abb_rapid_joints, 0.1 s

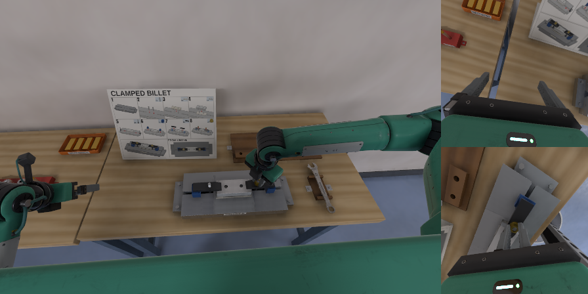R joints 77 44 -103 125 -111 78 135, 425 -159 955, 1 -1 -100, -78 -62 0, 17. L joints -19 34 23 137 -142 91 13, 410 430 1003, 51 3 -86, 6 -100 0, 110. Torso joints 759. Base. Head -4 52. Camera 129 -5 1543, 61 -4 -79, -7 -100 0
T_ROB_R: MoveAbsJ [77.3,44.0,-102.6,124.6,-110.7,78.2,135.5], vmax, fine, tool0;
T_ROB_R: g_MoveTo 16.6;
T_ROB_L: MoveAbsJ [-18.8,33.7,23.5,137.4,-142.5,91.3,13.5], vmax, fine, tool0;
T_ROB_L: g_MoveTo 110.0;
Set_torso [758.9];
Set_base [0.0,0.0,0.0];
Set_head [-3.9,52.0];

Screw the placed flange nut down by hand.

T_ROB_R: MoveAbsJ [77.1,44.0,-102.5,124.5,-110.7,78.3,136.4], vmax, fine, tool0;
T_ROB_R: g_MoveTo 26.7;
Set_base [0.1,0.1,0.0];
Set_head [-3.8,51.9];
